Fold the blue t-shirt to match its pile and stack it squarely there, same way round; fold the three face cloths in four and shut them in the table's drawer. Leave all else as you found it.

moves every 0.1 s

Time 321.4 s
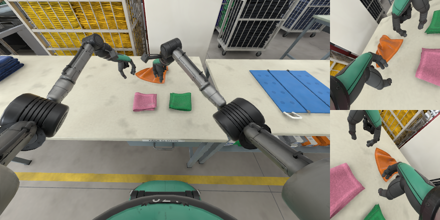C552 R492596382500600501459499591038t515520624i523573626m506574625r490540566l479539560e549566292 L447594390500600501435501424038t515480624i524427625m507427625r490460566l478461560e418560292 E500545

B503507494
B509518485
B517531474
B523543464
B527551457
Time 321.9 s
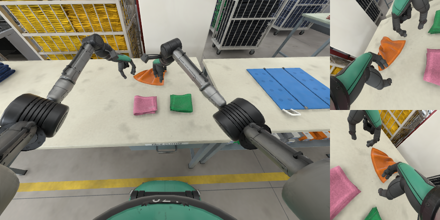C552 R491595382500600501459499591038t515520624i523573626m506574625r490540566l479539560e548566293 L447594391500600501435501424038t515480624i524427625m507427625r490460566l478461560e417560293 E500545

B530556453
B531556453
B529553455
R501500500 B525547460
B520538467
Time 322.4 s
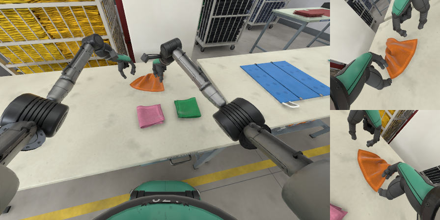C552 R492596382500600501459499591038t515520624i523573626m506574625r490540566l479539560e550566292 L447595390500600500435501424038t515480624i524427625m507427625r490460566l478461560e419559291 E500545

B513526478
B506512489
hold
hold
L502498499
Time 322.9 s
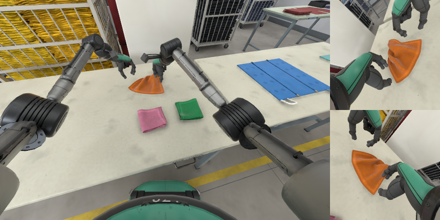C552 R491595382500600501459499591038t515520624i523573626m506574625r490540566l479539560e549566292 L447594390500600501435501424038t515480624i524427625m507427625r490460566l478461560e417560292 E500545

hold
hold
hold
hold
hold
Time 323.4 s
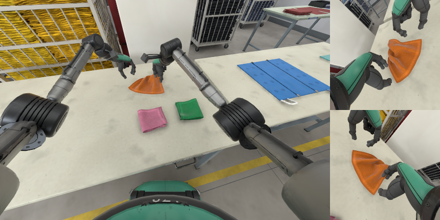C552 R492596382500600501459499591038t515520624i523573626m506574625r490540566l479539560e549566292 L447594390500600501435501424038t515480624i524427625m507427625r490460566l478461560e418559292 E500545

hold
hold
R500502501 L500502501
R500505501 L502505501500499500500
R499509502 L503509502500498500500
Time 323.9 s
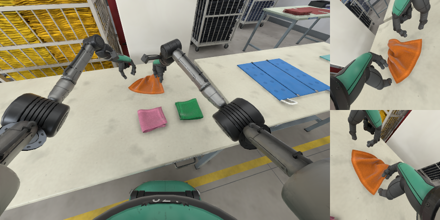C552 R492597382500600501459499591038t515520624i523573626m506574625r490540566l479539560e549566292 L447596391500600501436501423038t515480624i524427625m507427625r490460566l478461560e418560292 E500545

R499513502 L503513502500498500500
R499516503 L503516503500498500500
R499518503 L503518503500498500500
R499519502500499501500 L503519502500498500500
R499519501e501501499 L503519501501498500500
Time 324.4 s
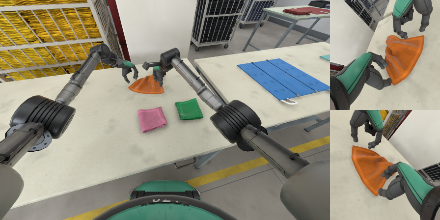C552 R491606383500600501458499591038t515520624i523573626m506574625r490540566l479539560e547567291 L449604392500600500438500421038t515480624i524427625m507427625r490460566l478461560e421562292 E500545

R499519501e503499501 L503519501
R500518501 L501519501
R501518500 L501518500
R500515500 L500515500
R500511500 L501511499
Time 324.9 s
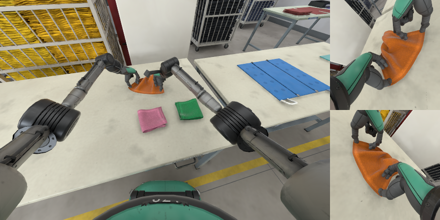C552 R491615384499600501458499591038t515520624i523573626m506574625r490540566l479539560e548568291 L450614393500600501439501421038t515480624i524427625m507427625r490460566l478461560e423564291 E500545

R500507499 L500507500
R500504499 L500504500
hold
hold
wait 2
R500501500 L500501499
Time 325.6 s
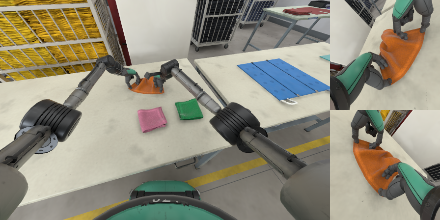C552 R491616384499600501458499591038t515520624i523573626m506574625r490540566l479539560e547569290 L450615393500600501439501421038t515480624i524427625m507427625r490460566l478461560e424565292 E500545

R500502500 L500502499
R500503500 L500503500
R500503500 L500503500
R500504500 L500503500
R500504500 L500504500
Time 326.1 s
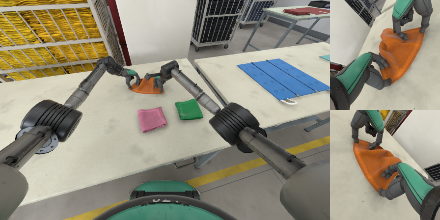C552 R491618384499600501458499591038t515520624i523573626m506573625r490540566l479539560e547569291 L450616393500600501439501421037t515480624i524427625m507427625r490460566l478461560e424565292 E500545

R500505500i500500499 L500504500i500499501
hold
hold
Rt501500500 L500505500499500500500m499499501
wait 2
Li500498500
hold
Ri501500501
Lt501500500m501499501
Rt501503500i500499500m500497500 Lt501497500i500502500m501502500
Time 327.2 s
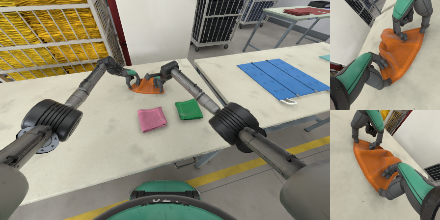C552 R491618384499600501458499591038t515520624i524573626m506573625r490540566l479539560e546569291 L450616393501600501439501421038t515480624i523427625m506427625r490460566l478461560e424565292 E500545

Rt501505500i500494500m500495500 Lt500495500i500505500m500505500
Lm500505500
Rt500504500m500495500 Lt500495500i500505500m500505500
Rt500504500i500494500m500495500 Lt500496500i500505500m500505500
Rt500504500i500494500m500495500 Lt500496500i500505500m500505500
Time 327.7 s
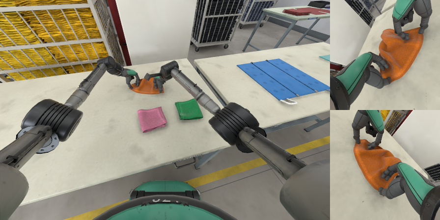C552 R491618384499600501458499591028t515524624i524567626m506567625r490540566l479539560e546569291 L450616393501600501439501421027t515475624i524433625m506433625r490460566l478461560e424565292 E500545

R501505500t500504500i500494500m500495500 Lt500495500i500505500m500505500
Rt500505500i500494500m500495500 Lt500495500i500505500m500505500
Rt500505500i500494500m500495500 Lt500495500i500505500m500505500
Rt500505500i500494500m500495500 Lt500495500i500505500m500505500
Rt500505500i500494500m500495500 Lt501495500i500505500m500505500
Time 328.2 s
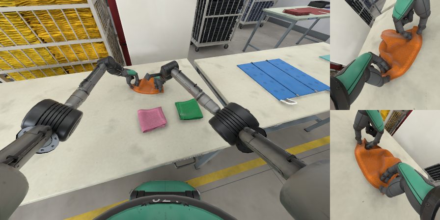C552 R491618384499600501458498591014t515529624i524558626m506559625r490540566l479539560e547569291 L450616393500600501439501421013t514469625i524441625m506441625r490460566l478461560e424565292 E500545

Rt500505500i500493500m500495500 Lt501495500i500505500m500505500
Rt500506500i499493499m500495500 Lt500495500i500505500m500505500
Rt500506500i499493499m500495500 Lt500494500i500505500m500505500
Rt500507500i499494499m500495500 Lt500494500i500505500m500505500
Rt500502499m500495500 Lt500492499i500506499m500506499
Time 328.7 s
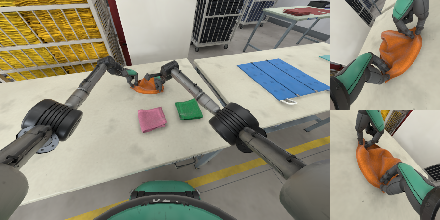C552 R491618384499600501458499591003t515533625i524551626m506552626r490540566l479539560e546569291 L450616393500600501439501421003t515465626i524447626m506446626r490460566l478461560e424565292 E500545

Rm500494500 Lt500497499i500506499m500501499
R500505500t500512497i499495499m500496498 L499505500t501483494i498507497m499508496r500500499l501500499
Rt502525492i497491496m499492495r500500497l500500498 Lt503470488i496512495m498513493r500500497l501500497
Rt504536485i495485493m498488491l501500497 Lt504462482i495515493m498518491
R501505500t504536483i494483492m498486490r500500497 Lt505462482m499516491r500500497l501500497
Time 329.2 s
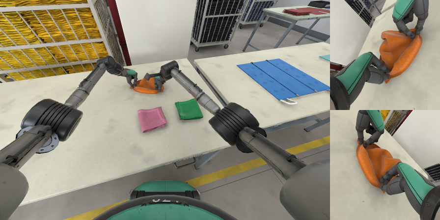C552 R491618384499600501458499591000t515535625i524550625m507550625r490540564l479539558e546569291 L450616393500600501439501421000t515464625i523452625m504450625r490460564l479461557e424565292 E500545

Rm498486491r500500497l501501497 L500505500r500500497l501500497
Rr500500497
Rl500500498 Lr500500497l500500498
Rr500500497l500500498 Lt505462482i496515493m498515491r500500497l500500498
Rl500500498 Ll500500498
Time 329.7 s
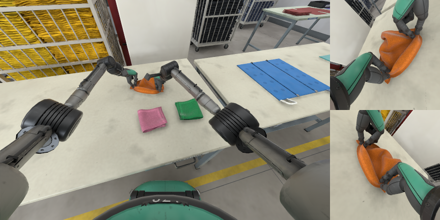C552 R491618384499600501458499591000t514536625i523549625m506550625r490540560l479540554e547569291 L450616393500600501439501421000t515463625i524452625m506450625r490460559l479461554e424565292 E500545

Rr500501497l500501498 Lr500499497l500499498
Rl500501498
Rr500501498 Li493514493l500499499
Rr500501499l500501499 Lr500499499l500499499
R501500501l500501499 L499501500500499500500
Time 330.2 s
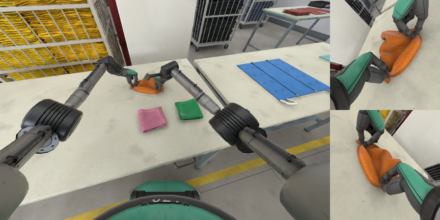C552 R491618384499600501458499591000t514536625i523549625m506550625r490541557l478541551e547569291 L450616393500600501439501421000t514462625i523451625m506450625r490459557l478459551e424565292 E500545

R502495501500501499500r499501499 L499495499500498500500t505463482i495516492r499499499l500499499
R502486502500502500500r499501499 L498487499500496499500r499499499
R501477502501503500500r500502499 L498478498501495499500
R502469501502503501500 L498470496502494499500r500499499
R503466500503503501500 L498467495502493498500
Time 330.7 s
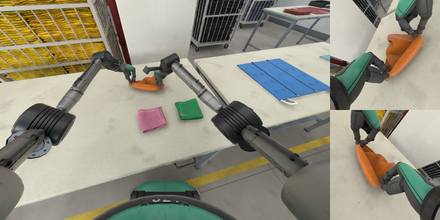C552 R492608384499600503462497592000t514536625i523549625m506550625r490543556l478542551e548568291 L449606391502600503446503416000t514461625i523450625m506450625r490458556l478458551e420566289 E500545

R503465500503503501500 L498466495502493498500
R502466500503503501500 L498467495503494498500
R502467499504503501500 L497467494504494498500
R502467498505503502500 L497467494505494497500
R502466498506503502500 L497466493506494497500
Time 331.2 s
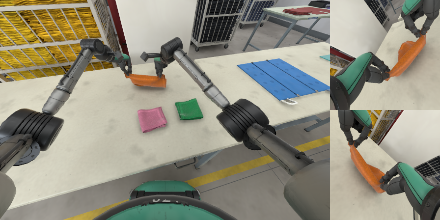C552 R492590384496599511467489594000t514537624i523549625m506550625r490543556l478542551e552567292 L448589389506599510456512411000t514461625i524450625m506449625r490457556l478458551e412567286 E500545

R503466498507503502500 L497466493506494497500
R503467498507503502500 L498467493507495497500
R502467497507503503500t505534484 L498467493507495497500
R502467497507503503500 L497467493507495497500
R502467496507502502500e512491504 L498467493506495497500
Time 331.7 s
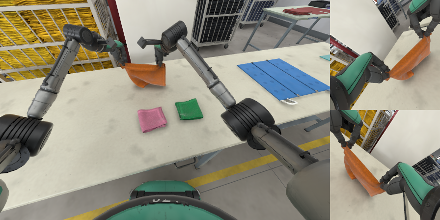C552 R493573383493597524473475593000t514537624i524550626m506551625r490543556l478542551e555566292 L447572386509597523466525409000t514461625i524450625m506449625r490457556l478458551e406567282 E500545

R502466497507502501500e515486507 L498467493506496498500
R502466497507502502500e512487506 L498466494506496498500
R502467496506501502500 L498467494507496498500
R502467496506501502500e508488504 L498466494507496498500
R502470496506501501500e511485505 L498470494506497498500
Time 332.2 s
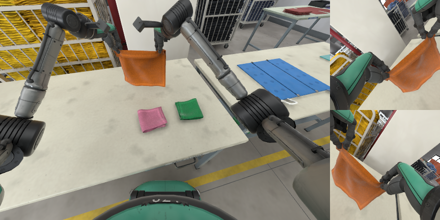C552 R493556382491593535476464590000t514537624i524550626m506551625r490543556l478542551e561560295 L447555383511593535474537411000t514461625i524450626m506449625r490457556l478458551e404566281 E500545

R502474496506501501500e509488504 L498473495505498499500
R502480497504501501500e505493502 L498480496504499499500
R501486498503500501500 L499486498503499499500
R501493499 L499493499
R501498500 L499497500
